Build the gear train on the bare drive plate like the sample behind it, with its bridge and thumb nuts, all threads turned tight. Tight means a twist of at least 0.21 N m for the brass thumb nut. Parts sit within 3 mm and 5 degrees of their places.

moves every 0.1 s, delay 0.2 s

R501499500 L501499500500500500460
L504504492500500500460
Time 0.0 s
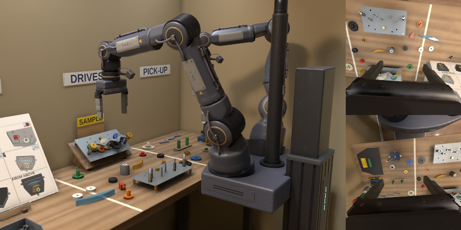C511 R535558657500600500440500420110e613489654 L447567584500600500440500420110e509493539

L510513481500500500460
L515521470
L517525463500500500460
R501500499 L518527459500500500460
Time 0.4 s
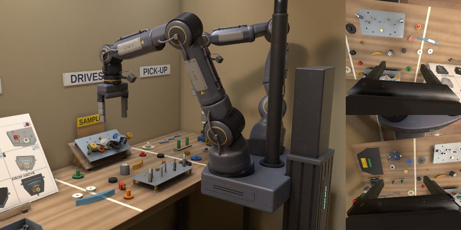C511 R535558657500600500440500420110e613489655 L450573577500600500440500420082e513492535

L519527460500500500462
L519529460
L518531461
L516535466
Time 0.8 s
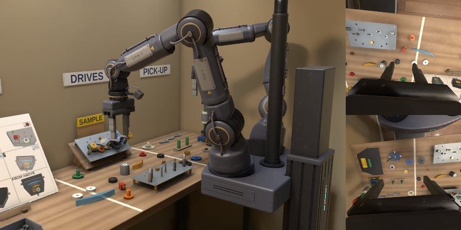C511 R535558657500600500440500420110e613489655 L459587557500600500440500420032e520490528

L513541472
L510543480
L507543487
L504538492
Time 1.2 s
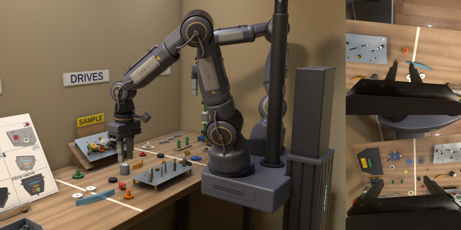C511 R535558657500600500440500420110e612489655 L463603547500600500439500420032e518491528

L502528496
L502516499
hold
hold
